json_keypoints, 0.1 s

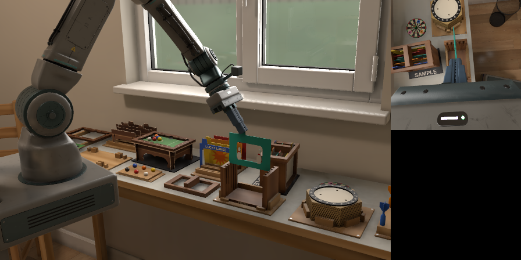R 540 -199 221, 15 -55 -82, -96 -27 0, 1. Base. Camera -315 -993 578, 62 73 -29, 75 -66 -3
{"arm": {"points": [521.5, -133.2, 319.7, 549.7, -195.9, 220.7, 529.7, -201.4, 220.8]}, "base": [0.0, 0.0, 0.000]}

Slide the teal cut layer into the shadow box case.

{"arm": {"points": [522.2, -132.1, 301.6, 550.3, -194.8, 202.8, 530.7, -200.3, 202.8]}, "base": [-0.1, 0.0, 0.000]}
